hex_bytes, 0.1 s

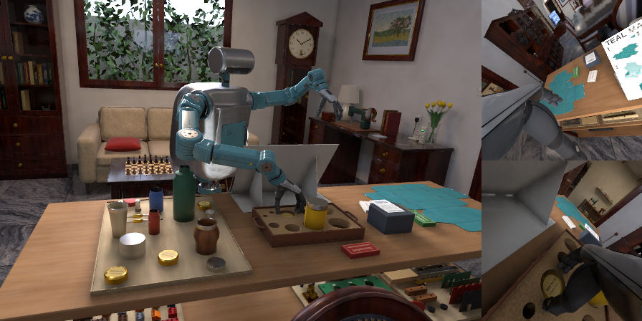R 207 518 1160, 1 100 1, 96 -1 27, 63, tips 16 8 125, 24 85 125, 7 85 126. L 462 240 1729, 0 100 0, -73 0 68, 96, tips 15 12 123, 23 -106 124, 6 -106 125. Base. Camera 1391, 2 28 96, 100 -6 0

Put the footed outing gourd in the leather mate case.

800800800800800800508800800800800800800800800800800800800800800800000800800800800800800800800800800800800
